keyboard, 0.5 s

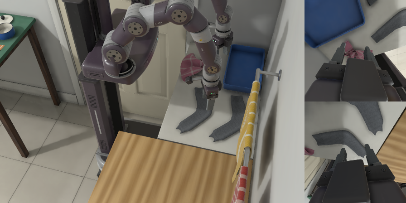R 196 1142 995, 0 100 1, 14 1 -99, 59. L 281 1109 1258, 3 100 -3, -78 0 -62, 59. Base. Camera 2070, -3 75 66, 100 4 0

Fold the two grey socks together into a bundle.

R> d47 f39 s57 q16 x15 L> d50 f60 s113 k2 e25 l1 x15
